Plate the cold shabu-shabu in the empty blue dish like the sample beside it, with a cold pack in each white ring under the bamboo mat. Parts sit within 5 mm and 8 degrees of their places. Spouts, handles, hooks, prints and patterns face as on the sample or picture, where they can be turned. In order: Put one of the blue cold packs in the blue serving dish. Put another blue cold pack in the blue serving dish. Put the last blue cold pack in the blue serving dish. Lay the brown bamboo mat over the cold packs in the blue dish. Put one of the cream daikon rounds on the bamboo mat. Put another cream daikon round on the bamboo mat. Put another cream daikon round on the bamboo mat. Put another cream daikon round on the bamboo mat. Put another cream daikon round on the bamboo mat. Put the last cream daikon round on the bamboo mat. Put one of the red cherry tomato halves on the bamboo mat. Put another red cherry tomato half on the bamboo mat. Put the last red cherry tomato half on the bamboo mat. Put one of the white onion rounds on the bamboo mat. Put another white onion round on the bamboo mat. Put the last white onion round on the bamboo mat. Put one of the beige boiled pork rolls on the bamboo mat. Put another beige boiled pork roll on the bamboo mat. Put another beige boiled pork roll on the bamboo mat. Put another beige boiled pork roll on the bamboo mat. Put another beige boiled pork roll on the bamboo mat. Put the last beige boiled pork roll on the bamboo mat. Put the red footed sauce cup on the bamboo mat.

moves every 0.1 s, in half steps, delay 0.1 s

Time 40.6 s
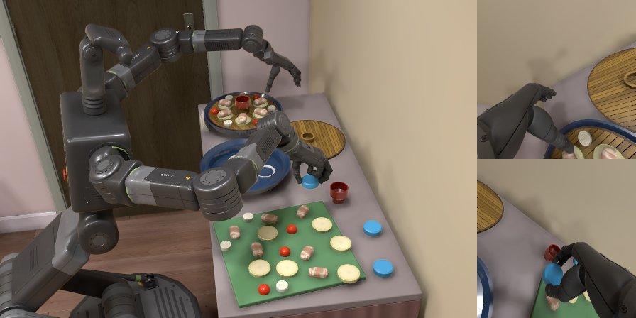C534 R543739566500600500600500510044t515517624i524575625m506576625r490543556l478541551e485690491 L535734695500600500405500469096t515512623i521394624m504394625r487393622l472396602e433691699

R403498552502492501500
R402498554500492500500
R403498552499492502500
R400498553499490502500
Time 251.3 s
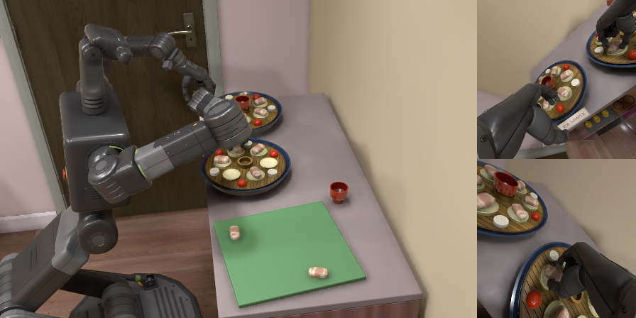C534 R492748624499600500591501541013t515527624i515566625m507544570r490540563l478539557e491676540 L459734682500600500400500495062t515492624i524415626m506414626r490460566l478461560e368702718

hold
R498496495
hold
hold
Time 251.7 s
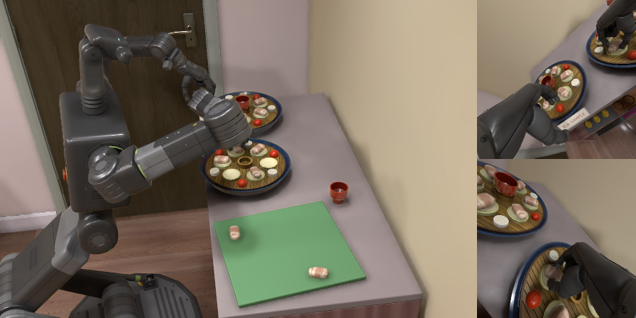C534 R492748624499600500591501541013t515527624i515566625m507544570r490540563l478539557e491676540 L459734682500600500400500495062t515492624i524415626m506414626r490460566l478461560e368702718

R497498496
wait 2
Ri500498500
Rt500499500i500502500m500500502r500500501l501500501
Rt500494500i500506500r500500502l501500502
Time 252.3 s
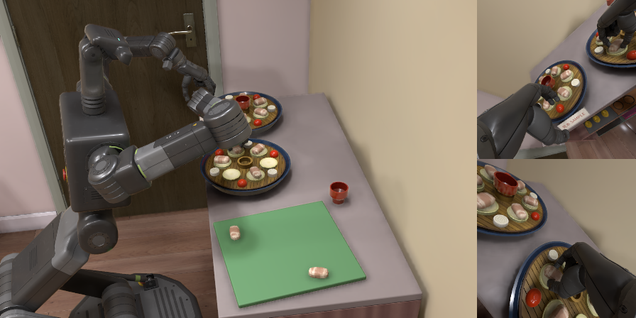C534 R491748624499600500591500541013t515527624i515567625m507544571r490540563l478539557e491676540 L459734682500600500400500495062t515492624i524415626m506414626r490460566l478461560e368702718

Rt500493500i500507500m500500502
Rm500500502r500500502l500500502
hold
hold
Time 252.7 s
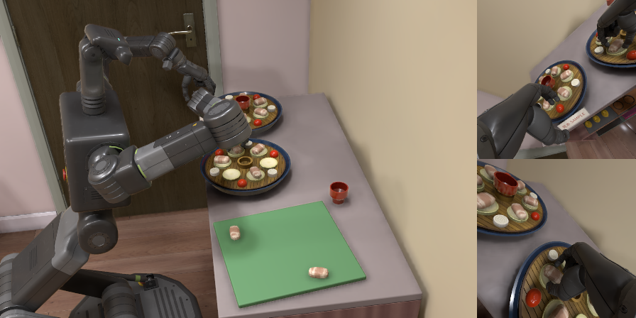C534 R491748624499600500591501541023t515520624i515574625m507544574r490540566l479539559e491676540 L459734682500600500400500495062t515492624i524415626m506414626r490460566l478461560e368702718

hold
R501490494500502500500
R504476488500504500500
R511466470500514500500
R520466443500526500500
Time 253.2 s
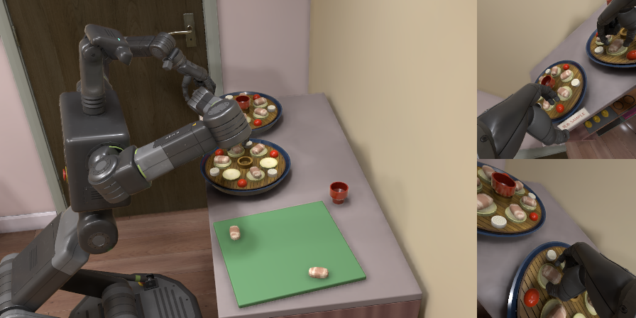C534 R492745622499600500592501539024t515520624i515574625m507544574r490540566l479539560e490674537 L459734682500600500400500495062t515492624i524415626m506414626r490460566l478461560e368702718

R528472422500534500500
R530482417500538500500
R531490415500540500500
R531496415498540499500
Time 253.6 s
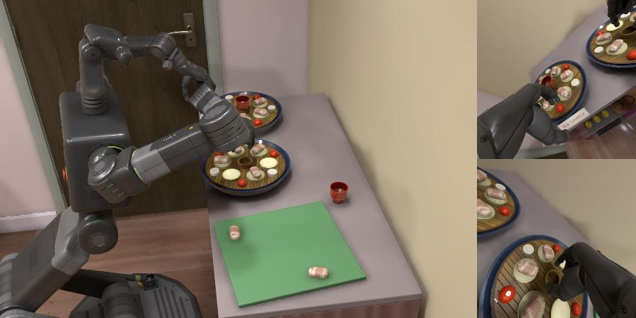C534 R498740607499600501599501515024t515520624i515574625m507544574r490540566l479539560e489672526 L459734682500600500400500495062t515492624i524415626m506414626r490460566l478461560e368702718

R533498416498540499500
R531498415500538500500e489496450
R531498415500538500500
R531498415498538499500
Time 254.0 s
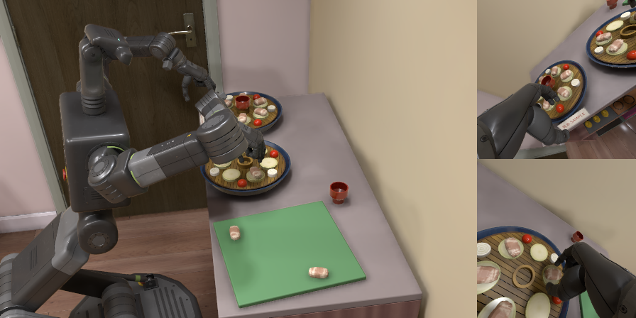C534 R505740589500600501599500486024t515520624i515574625m507544574r490540566l479539560e487671514 L459734682500600500400500495062t515492624i524415626m506414626r490460566l478461560e368702718

R531500415498540499500
R531500415500540500500
R533498416500540500500
R532498418500538500500e485506454
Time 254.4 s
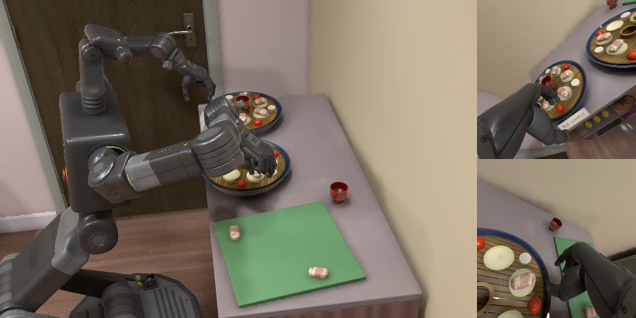C534 R512740571500600501591500458024t515520624i515574625m507544574r490540566l479539560e485674503 L459734682500600500400500495062t515492624i524415626m506414626r490460566l478461560e367702718

R530498417498538499500e485506459
R531498415498540499500e486512457
R530498417500538500500e486514462
R533498416500540500500e485512463
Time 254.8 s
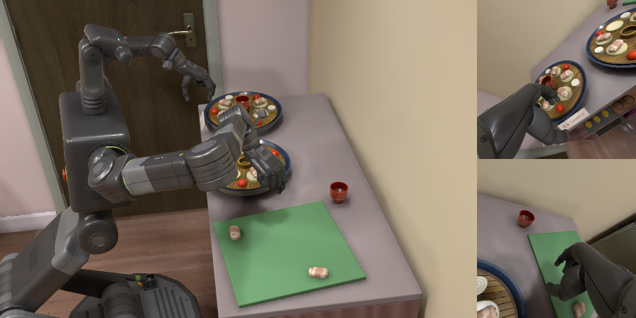C534 R519740554500600500575500434024t515520624i515574625m507544574r490540566l479539560e482676494 L459734682500600500400500495062t515492624i524415626m506414626r490460566l478461560e367702718

R531498415500538500500e484512465
R530500417498538499500
R530498417498538499500
R532498418500538500500
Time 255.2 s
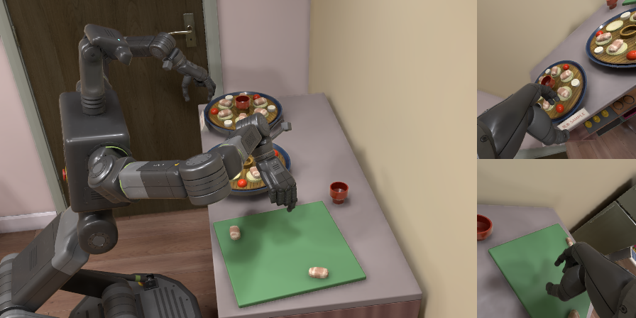C534 R526740536500600500554500416024t515520624i515574625m507544574r490540566l479539560e478679487 L459734682500600500400500495062t515492624i524415626m506414626r490460566l478461560e367702718

R531498415500540500500
R530500417498540499500
R530500417498540499500
R532500418500538500500e496506491
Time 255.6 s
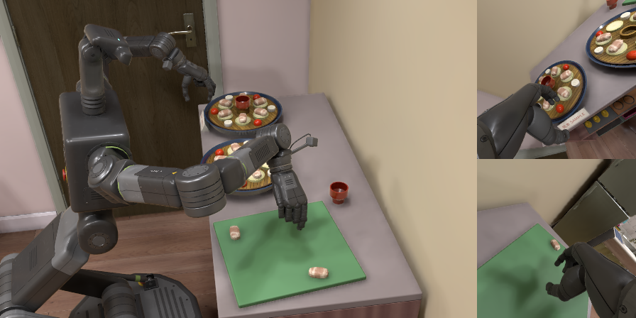C534 R533740519500600500527500404024t515520624i515574625m507544574r490540566l479539560e477682483 L459734682500600500400500495062t515492624i524415626m506414626r490460566l478461560e367702718

R532502418500538500500e498506495
R532504418498538499500e503508499
R528514422498536499500
R525524432498532499500
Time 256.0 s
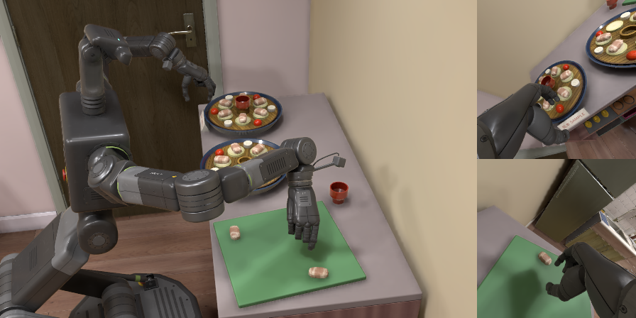C534 R540741502499600500500500400024t515520624i515574625m507544574r490540566l479539560e477684482 L459734682500600500400500495062t515492624i524415626m506414626r490460566l478461560e367702718

R518530451498524499500
R509528473
R503520490500504500500
R499508497
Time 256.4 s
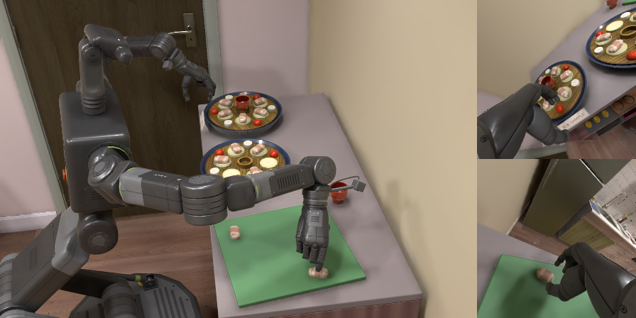C534 R544748493499600500485500401024t515520624i515574625m507544574r490540566l479539560e478687483 L459734682500600500400500495062t515492624i524415626m506414626r490460566l478461560e367702718

hold
R497498501
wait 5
R497496501
hold
R497498501
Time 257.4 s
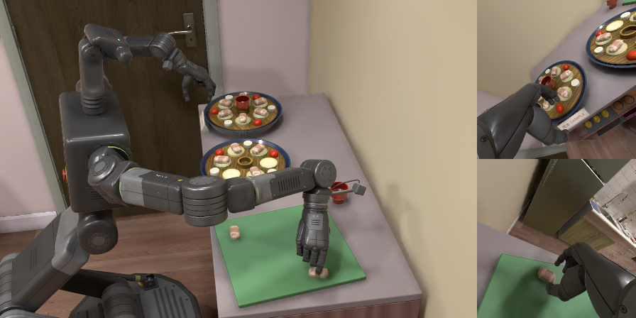C534 R543748493499600500485500401024t515520624i515574625m507544574r490540566l479539560e478687483 L459734682500600500400500495062t515492624i524415626m506414626r490460566l478461560e367702718

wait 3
R500502500500496500500
R500508500500494500500
R500520500500492500500
R498530499501492498500
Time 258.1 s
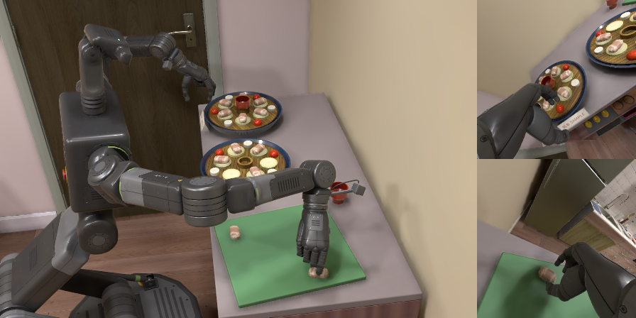C534 R544750493499600500488500401024t515520624i515574625m507544574r490540566l479539560e478688482 L459734682500600500400500495062t515492624i524415626m506414626r490460566l478461560e367702718

R498528499
R498520499500498500500
R500508500
hold
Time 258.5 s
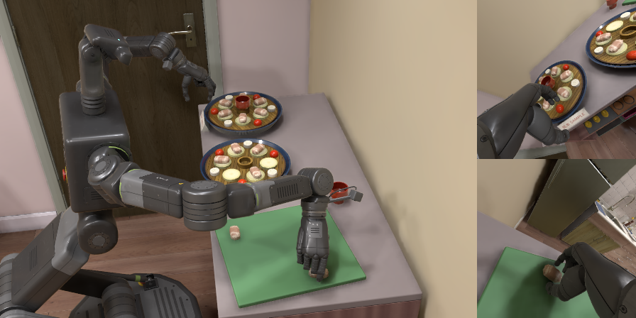C534 R544756493499600500491500400024t515520624i515574625m507544574r490540566l479539560e479690482 L459733682500600500400500495062t515492624i524415626m506414626r490460566l478461560e367702718

hold
hold
Rt500506500i500495500
hold
Rt500506500i500495500
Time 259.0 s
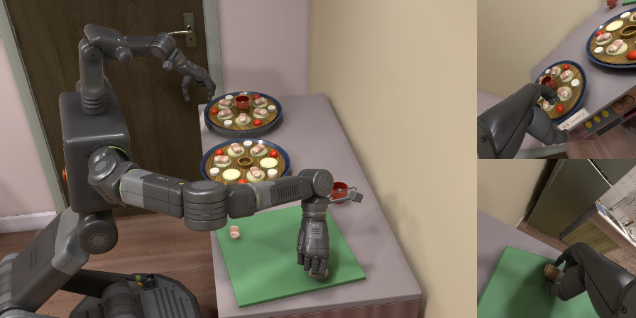C534 R544756493499600500491500400018t515524625i515571625m507544574r490540566l479539560e479690482 L459734682500600500400500495062t515492624i524415626m506414626r490460566l478461560e367702718

Rt500501500i500499500
Rt500502499i500497499m500500499r500500499l500500499
Rt500501500i500497500m500500501r499500500l501500500
Rt500502500i500497500m499500500l501500500
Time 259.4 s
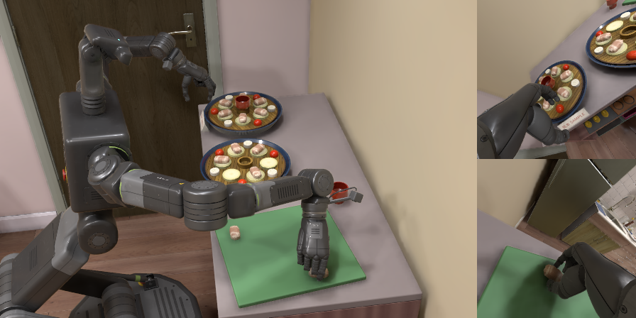C534 R544756493499600500491500400014t515526624i515568625m507544573r490540565l479539559e479690482 L459734682500600500400500495062t515492624i524415626m506414626r490460566l478461560e367702718

Rt500502500i500498500m500500499r500500499l500500499
R497492501t500503499i500497499m500500497r500500498l500500498
R497478501r500500497
R498468499m500500498
R498466499t500503500l500501499
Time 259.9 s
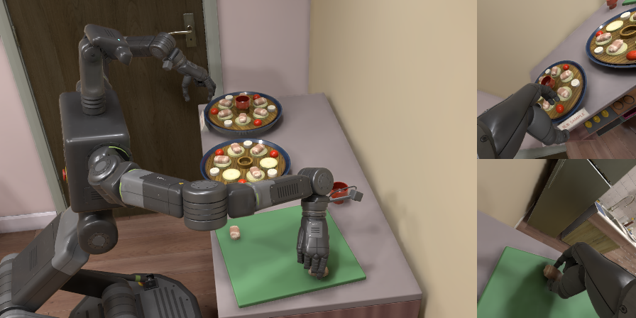C534 R544753493499600500491500400013t515527624i515567625m507544571r490540563l479539557e478689482 L459734682500600500400500495062t515492624i524415626m506414626r490460566l478461560e367702718

R498476499r500501499
R497488501
hold
hold
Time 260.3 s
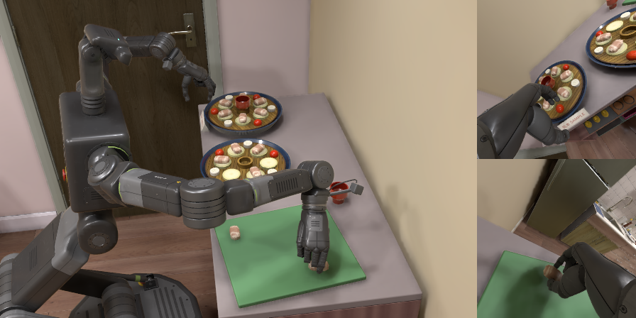C534 R544749493499600500491500400013t515527624i515567625m507544571r490541562l478540557e478688481 L459734682500600500400500495062t515492624i524415626m506414626r490460566l478461560e367702718

hold
hold
R495482506500498500500
R488468519500494500500
R472462547500486500500e490478497
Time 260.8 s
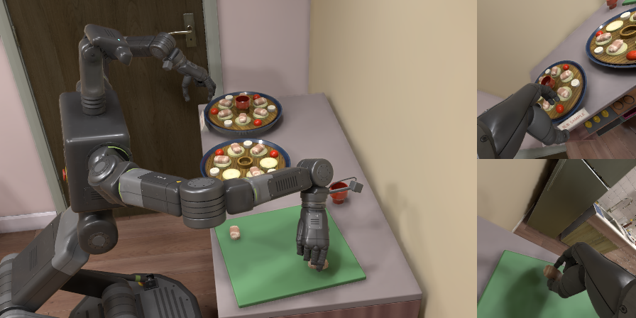C534 R543746495499600500493500400013t515527624i515567625m507544571r490541562l478540557e477687481 L459734682500600500400500495062t515492624i524415626m506414626r490460566l478461560e367702718

R456466574500478500500e489474499
R445476591500472500500
R443488597500472500500
R443496601500470500500
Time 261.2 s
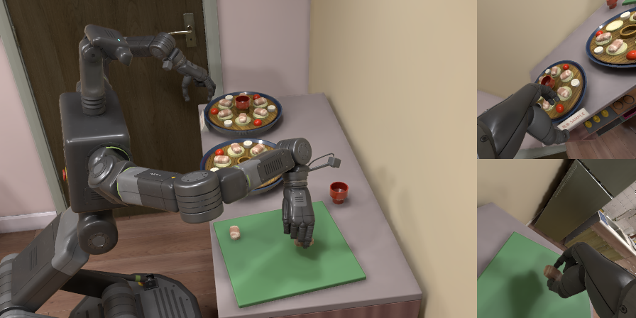C534 R534742510500600500509500400013t515527624i515567625m507544571r490541562l478540557e476683481 L459734682500600500400500495062t515492624i524415626m506414626r490460566l478461560e368702718

R444498599500470500500
R444498599502470501500e515478532
R442498598502470501500
R442498598502470501500
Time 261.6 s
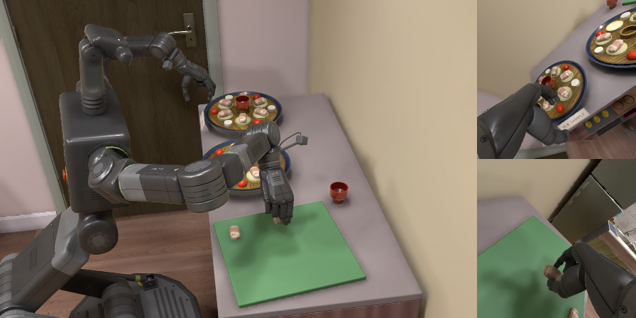C534 R521741534500600500534500406013t515527624i515567625m507544571r490541562l478540557e479679488 L459733682500600500400500495062t515492624i524415626m506414626r490460566l478461560e367702718

R442500598501470503500
R445498598502470501500e522472564
R444498599502470501500e515456577
R444498599502470501500e513456587
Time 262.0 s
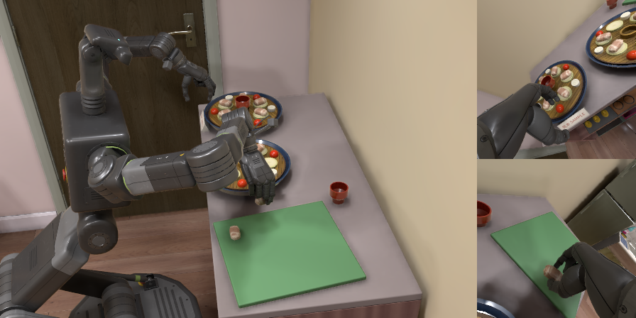C534 R510741552500600500551500414013t515527624i515567625m507544571r490541562l478540557e483675498 L459734682500600500400500495062t515492624i524415626m506414626r490460566l478461560e367702718

R442498598500470500500e513468585
R444498599502470501500e513482589
R445502598502470501500e511486586
R447506592502472501500
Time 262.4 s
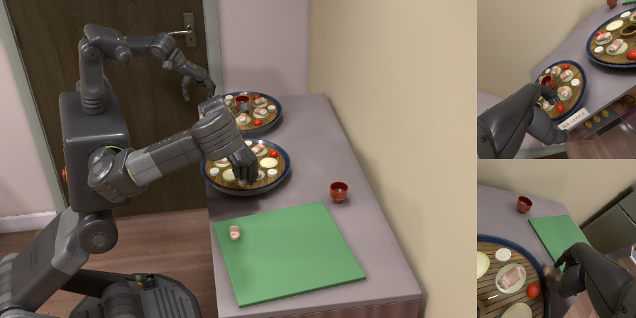C534 R497742576500600500570500429013t515527624i515567625m507544571r490541562l478540557e486667521 L459734682500600500400500495062t515492624i524415626m506414626r490460566l478461560e367702718

R449512584502474501500
R462518564502480501500
R474524543502486501500
R486520520500492500500
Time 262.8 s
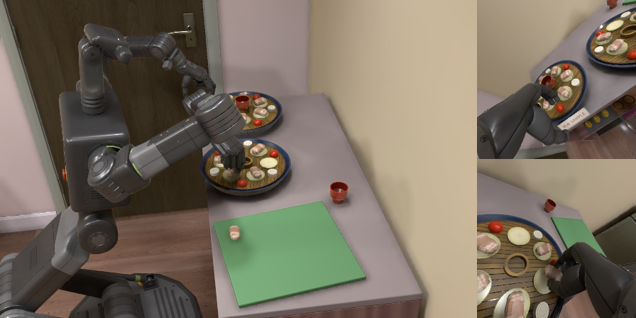C534 R489745590500600500580500440013t515527624i515567625m507544571r490541562l478540557e487668534 L459734682500600500400500495062t515492624i524415626m506414626r490460566l478461560e368702718

R495512506
R498506499
R499500497502500501500
hold
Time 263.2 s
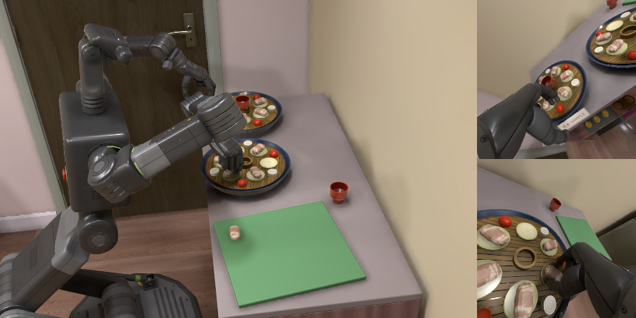C534 R488748592500600500581500442013t515527624i515567625m507544571r490541562l478540557e488669538 L459734682500600500400500495062t515492624i524415626m506414626r490460566l478461560e368702718

hold
R499498497
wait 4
R500500496
hold
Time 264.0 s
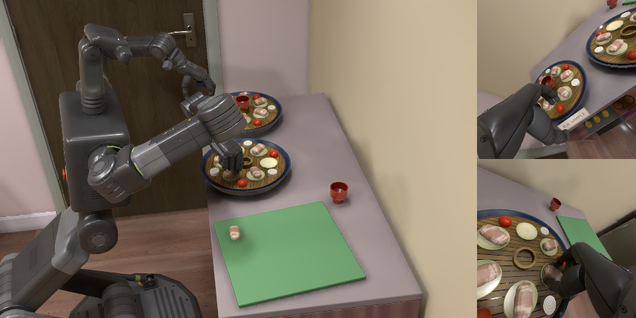C534 R488748592499600500581500442013t515527624i515567625m507544571r490541562l478540557e488669537 L459734682500600500400500495062t515492624i524415626m506414626r490460566l478461560e368702718

hold
hold
Rt500502499i500498500
Rt500498500i500502500m500500501r500500502l501500501
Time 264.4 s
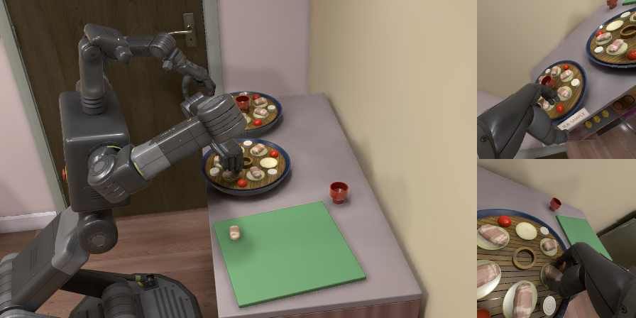C534 R488748591499600500581501442013t515527624i515567625m507544571r490541562l478540557e488670537 L459734682500600500400500495062t515492624i524415626m506414626r490460566l478461560e368702718

Rt500494500i500505500m500500502l501499503
Rt500493500i500506500r500500502
Rm500500502r500500502l500500502
Rm500500502l500500501
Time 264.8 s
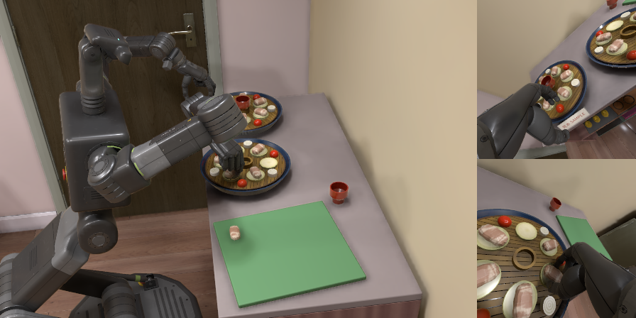C534 R488748591499600500581500442021t515521624i515572625m507544572r490541565l479539559e488670537 L459734682500600500400500495062t515492624i524415626m506414626r490460566l478461560e368702718

Ri500501500r500499501
hold
R500490496500502500500
R500476491500508500500
R500466482500518500500e484472492
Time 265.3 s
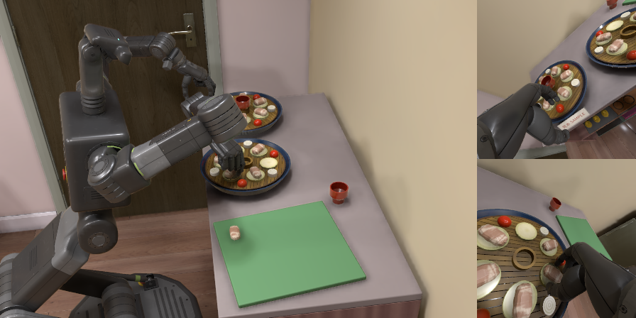C534 R488747591499600500581500441023t515520624i515574625m507543574r490540566l479539560e488669537 L459734682500600500400500495062t515492624i524415626m506414626r490460566l478461560e368702718

R500466473500528500500e477460493
R499472466500536500500e478464491
R500480464500538500500e487480489
R501486462500540500500
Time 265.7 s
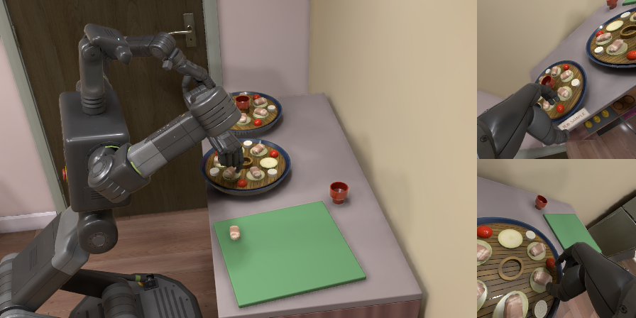C534 R488741586499600500566501425023t515520624i515574625m507543574r490540566l479539560e484662534 L459734682500600500400500495062t515492624i524415626m506414626r490460566l478461560e368702718

R503488463500540500500
R501492462500540500500
R500494464498540499500
R501494462498540499500
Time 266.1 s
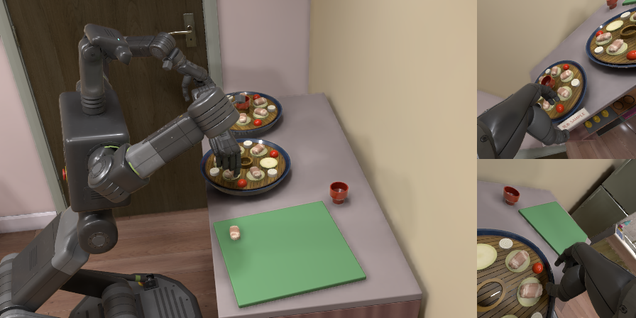C534 R489739578500600501541501409023t515520624i515574625m507543574r490540566l479539560e484662530 L459734682500600500400500495062t515492624i524415626m506414626r490460566l478461560e368702718

R501496462500540500500
R501496462500538500500e498500477
R501498462500540500500e496498476
R501498462500540500500e496500476
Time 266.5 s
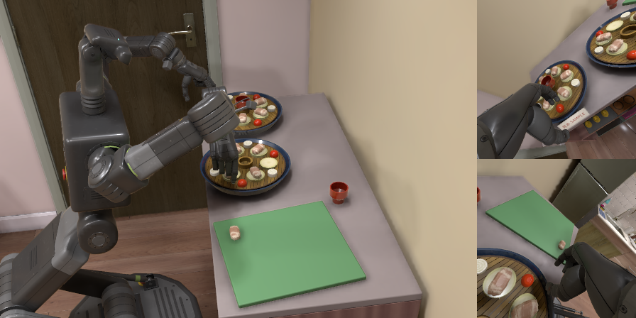C534 R489738571500600500513500401023t515520624i515574625m507543574r490540566l479539560e483662525 L459734682500600500400500495062t515492624i524415626m506414626r490460566l478461560e368702718

R501498462500540500500
R501498462500540500500
R501498462500540500500
R500498464500540500500
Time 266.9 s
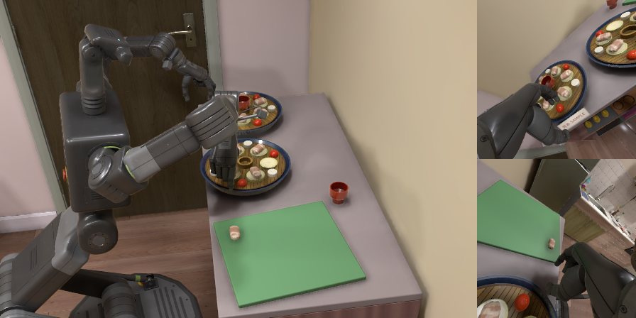C534 R490738564500600500484500401023t515520624i515574625m507543574r490540566l479539560e483663518 L459734682500600500400500495062t515492624i524415626m506414626r490460566l478461560e368702718

R500498464500540500500
R501500462500540500500
R501500462500540500500e492502467
R500498464500540500500e495510462
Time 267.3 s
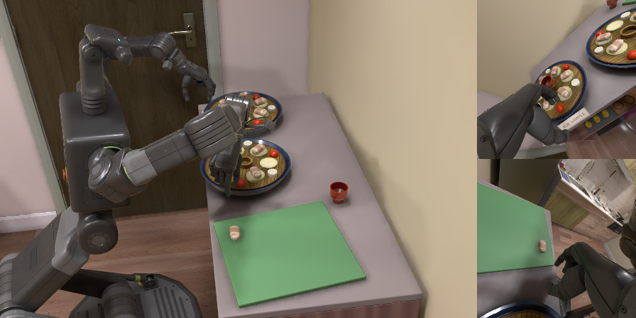C534 R490738556500600500456500410023t515520624i515574625m507543574r490540566l479539560e482664510 L459734682500600500400500495062t515492624i524415626m506414626r490460566l478461560e367702718

R501498462500540500500
R501502462500538500500
R501502462500540500500
R500502464500540500500
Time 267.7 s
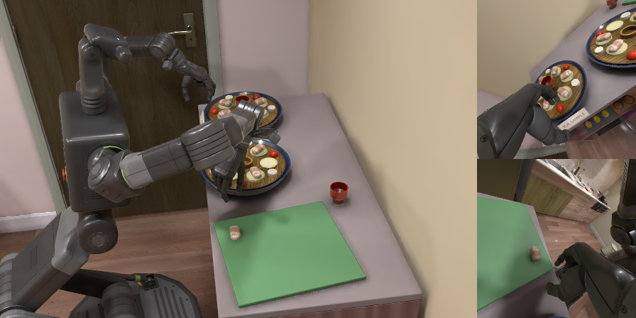C534 R490738550500600500434500424023t515520624i515574625m507543574r490540566l479539560e481666503 L459734682500600500400500495062t515492624i524415626m506414626r490460566l478461560e367702718

R500502464500540500500
R501504462500540500500
R501506462500540500500
R500510464500540500500
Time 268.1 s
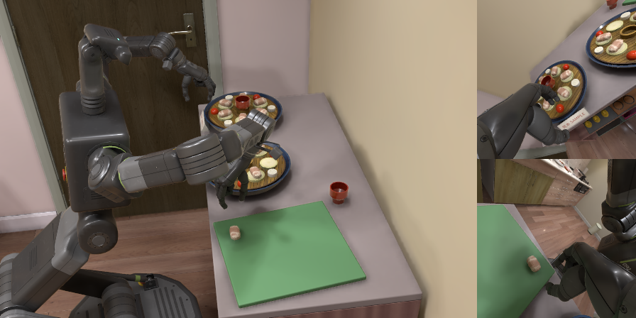C534 R491739541500600500413500450023t515520624i515574625m507543574r490540566l479539560e477670492 L459734682500600500400500495062t515492624i524415626m506414626r490460566l478461560e367702718

R500514464500540500500e486540448
R501518467500536500500e487548449
R500524469500532500500e487546455
R501528476500526500500e490540466
